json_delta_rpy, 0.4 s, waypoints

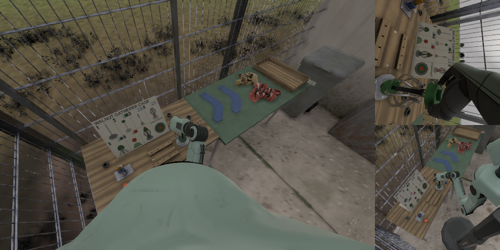R 577 -20 234, 67 -23 -71, 33 94 0, 32, tips 20 22 148, 20 92 150, 8 54 76, -14 51 68. Base. Camera 101 -8 929, 55 -6 -83, -10 -99 0

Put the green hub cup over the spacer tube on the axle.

{"arm": {"position": {"x": -1.0, "y": 0.2, "z": -7.3}, "rotation": {"roll": -0.2, "pitch": 0.0, "yaw": -0.1}, "grip": 0.15, "thumb": {"thumb_x": 2.0, "thumb_y": 27.6, "thumb_z": -6.4}, "index": {"index_x": 3.3, "index_y": -28.1, "index_z": -6.1}, "middle": {"middle_x": 0.0, "middle_y": -0.5, "middle_z": 0.3}, "ring": {"ring_x": 0.0, "ring_y": 0.0, "ring_z": -0.1}}}
